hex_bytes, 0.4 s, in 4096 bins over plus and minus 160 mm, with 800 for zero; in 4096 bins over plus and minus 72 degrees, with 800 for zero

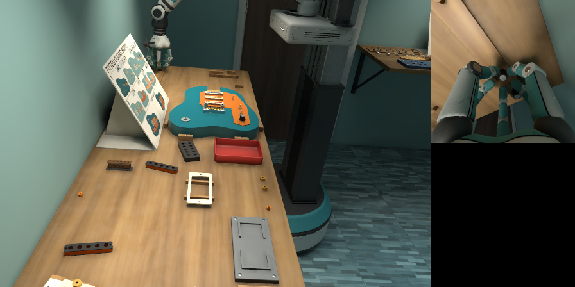R -237 562 1771, 0 100 0, -4 0 100, 34, tips 0 -25 146, 24 -7 147, 14 20 146, -15 20 146, -23 -8 146. Base. Camera 600, 4 49 87, 100 -7 0

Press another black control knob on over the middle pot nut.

8067FD884800800800C8E800800800800800800800800800800800800800800800800800800
